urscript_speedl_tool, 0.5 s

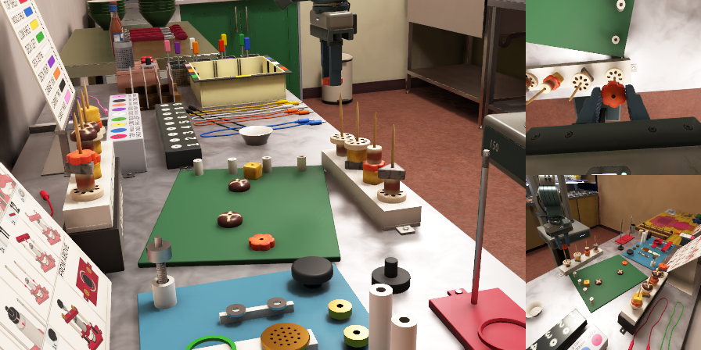R 117 231 1127, 1 100 -1, -21 1 98, 34. Base. Camera 422, -2 35 94, 100 5 0

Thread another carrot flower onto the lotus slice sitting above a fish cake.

speedl(in_tool([-0.030, 0.003, 0.037, 0.00, 0.00, 0.00]), a=5)
rq_move(178)
set_base([0.000, 0.000, 0.000])
